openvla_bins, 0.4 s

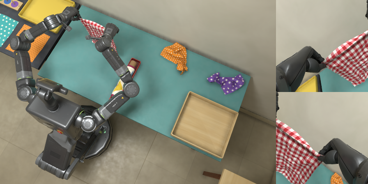R -176 -394 1454, 5 -11 99, 27 -96 -12, 0, tips 15 38 126, 22 51 126, 4 48 126, -13 47 122, -28 49 109. L -392 -491 1481, 24 -1 97, -51 85 14, 0, tips 15 -41 125, 22 -51 126, 4 -47 125, -12 -47 121, -28 -49 109. Base. Camera 1626, 1 -28 -96

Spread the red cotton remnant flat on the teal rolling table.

130 123 130 129 129 127 1 128 128 128 128 128 128 128 128 128 128 128 128 128 128 128 130 123 130 130 129 128 0 128 128 128 128 128 128 128 128 128 128 128 128 128 128 128 128 128 128
